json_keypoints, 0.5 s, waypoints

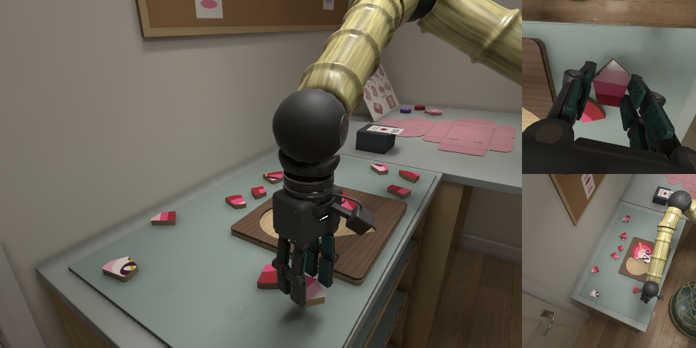R 552 198 85, 2 -1 -100, 36 93 -1, 43. Camera 409 547 417, 47 -78 -40, -86 -50 -4
{"arm": {"points": [549.6, 199.7, 204.6, 540.4, 168.4, 84.9, 563.4, 227.5, 84.5]}}

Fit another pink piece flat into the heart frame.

{"arm": {"points": [548.1, 84.4, 204.8, 527.1, 69.7, 84.5, 578.4, 85.7, 85.6]}}
